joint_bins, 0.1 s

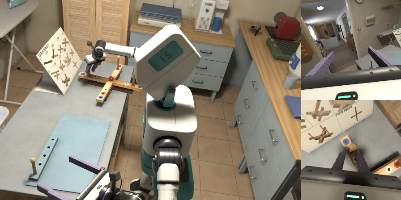R joints 89 80 -86 79 -110 76 48, 501 -649 105, 29 -32 -90, -73 -68 0, 36. L joints -6 56 64 123 -77 69 -16, 417 404 406, 90 -43 -7, -44 -89 -10, 128. Torso joints 355. Base. Camera 223 953 1151, -7 -79 -61, -99 -1 13

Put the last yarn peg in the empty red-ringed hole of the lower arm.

130 130 131 142 128 136 133 72 128 128 128 128 128 128 128 255 128 128 128 128
